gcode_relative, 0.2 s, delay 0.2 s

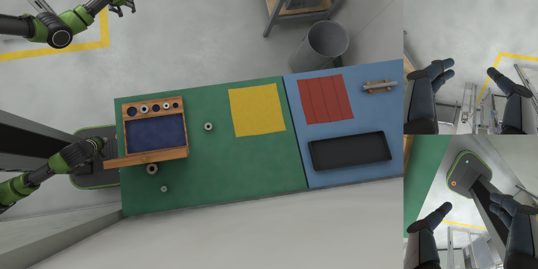R 286 -80 77, -32 1 -95, -71 -67 23, 70, tips 0 -44 146, 12 43 147, -12 43 147. L 462 638 98, 6 29 -95, -100 -3 -8, 60, tips 0 39 146, 12 -38 147, -12 -38 147. Base. Camera 751 -273 1111, 3 20 -98, 99 -12 0

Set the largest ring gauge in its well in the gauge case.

T1 G91 G1 X15.7 Y-22.8 Z0.5 A-0.5 B-1.4 C-4.6 S69.9
T2 G91 G1 X0.0 Y0.0 Z0.0 A0.0 B0.0 C0.0 S60.0
